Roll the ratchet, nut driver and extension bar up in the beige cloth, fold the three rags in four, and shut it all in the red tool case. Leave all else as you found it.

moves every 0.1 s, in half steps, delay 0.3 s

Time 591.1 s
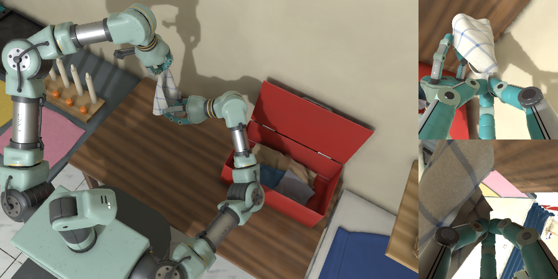C558 R491755428417552522476502403000t500493648i505505648m493504649e554759355 L484711438522593530432492573000t500508648i505497647m495495648e405676405

R508488474501508486500 L485504486489456486500e485486486
R508486474501506486500 L485502486488458484500e485486486
R508488474499506487500 L483504487488458484500e484492489
R506488475500506488500 L483504487486458485500e484502500
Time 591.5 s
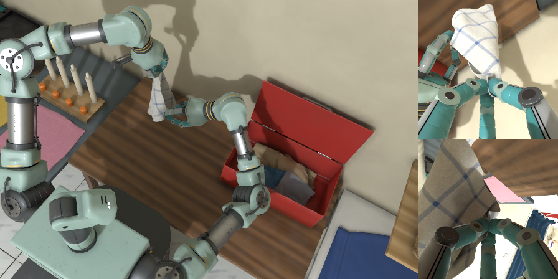C558 R493754424422558525472504404000t500493648i505505648m493504649e558757352 L481712436522593529415503553000t500508648i505497647m495496648e402674402

R507488477500506488500 L483504487487456487500e486504504
R506486475502506487500 L483504487487456487500e485506506
R505488476499506487500 L482504485489456486500e483508507
R504486475501508486500 L482506485487456487500e481506504
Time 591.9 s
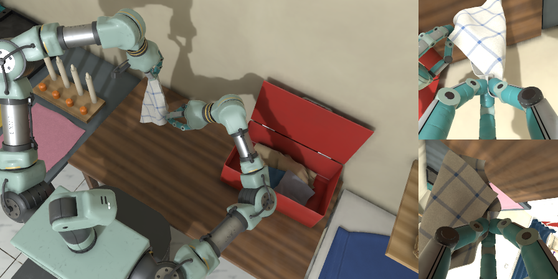C558 R494752420428563528468506405000t500493648i505505648m493504649e561753350 L479713434523593528406515529000t500508648i505497647m495496648e398673401

R501486474501508486500 L479508484487456487500e481502500
R500484472501508486500 L478510483486458488500e480506505
R497484472498508485500 L477512481487458487500e477506504
R497484472498508485500 L475514482486458488500e476506503
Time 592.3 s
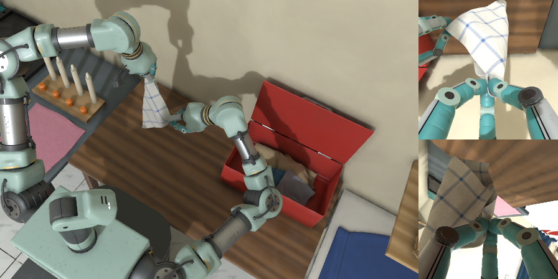C558 R495751416435569531465509407000t500492648i506505648m495505648e564749348 L476715432524593527403524502000t500508648i505497647m495496648e394673401

R495482473498508485500 L475514482486456488500e476506503
R497484472500508484500 L474514480486456488500e475510505
R497482472500508484500 L474514480486456488500e475510505
R495486473499508482500 L474516480486456488500e475512508
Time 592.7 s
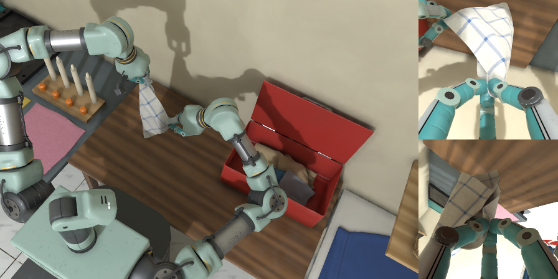C558 R495748412443575534461512409000t500492648i506505648m495505648e566742346 L472718429524594526408530475000t500508648i505497647m495496648e389673401

R495484473498508485500 L475516482486456488500e475512505
R494488471497508483500 L475516482486458488500e475508501
R494484471500508484500 L474514480486458488500e475510501
R494482471500508484500 L475514478486458488500e475512505
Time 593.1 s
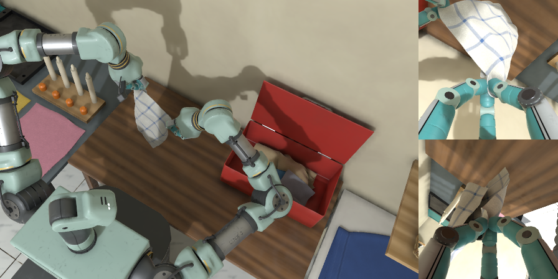C558 R495746407452580536458515410000t500492648i508503648m497504647e567735344 L468721426525594524421534450000t500508648i505497647m495496648e384675401

R496482470500508484500 L474514480486456488500e475512505
R495484473497508483500 L477514481486456488500e477514509
R494486474497508483500 L477514481486456488500e477512504
R491486473496508486500 L478516478485456490500e480512505
